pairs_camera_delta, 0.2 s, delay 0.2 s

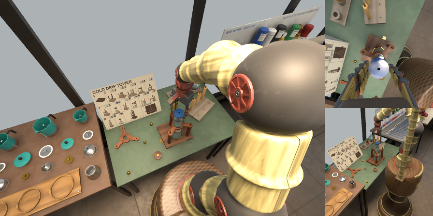R 92 22 804, 0 58 82, 72 57 -40, 56. Base. Head -23 55. Camera 961, 0 -57 -82

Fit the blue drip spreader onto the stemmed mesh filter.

position x=+1 y=+6 z=+9 grip=-6 | base forward=+0 left=+0 turn_left=+0.0
